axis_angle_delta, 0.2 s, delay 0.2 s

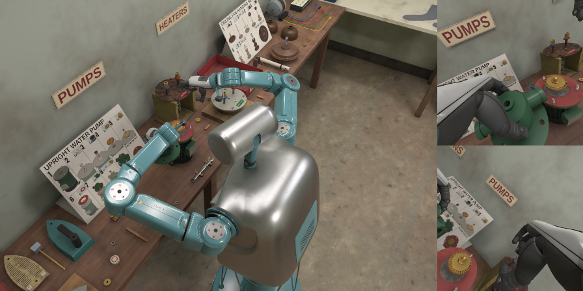R 540 -268 334, 42 9 -90, 89 19 43, 32, tips 16 14 109, 16 80 109, 6 43 75. L 522 -43 253, 1 -34 -94, -100 -2 0, 72, tips 16 -3 124, 22 -89 125, 4 -92 125. Base. Camera -205 685 1347, 36 -57 -74, -85 -53 0

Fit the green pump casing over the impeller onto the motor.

right position: 0.0 0.0 0.0; gripper: 3.3; thumb: 0.0 0.0 0.0; index: -0.1 0.0 0.0; middle: 0.1 0.0 -0.1
left position: -0.9 -2.5 4.8; rotation: -0.40 -0.22 -0.89 0.9; gripper: 5.7; thumb: 0.3 -3.8 -0.5; index: -0.1 2.6 -0.3; middle: 0.1 1.5 -0.1
base: 0.0 0.0 0.0
